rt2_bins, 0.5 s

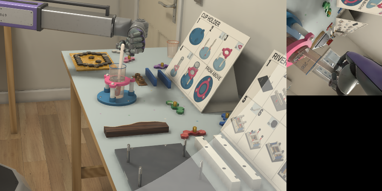R 727 -297 189, -69 -72 -2, 72 -69 0, 0, tips 17 37 104, 19 58 104, 7 33 70, -8 29 64, -17 31 56. Base. Camera 817 -1889 659, 0 93 -37, 100 2 4

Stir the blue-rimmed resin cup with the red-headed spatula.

0 100 129 128 128 128 128 255 128 128 128 128 128 128 128 128 128 128 128 128 128 128 128 128 128 128
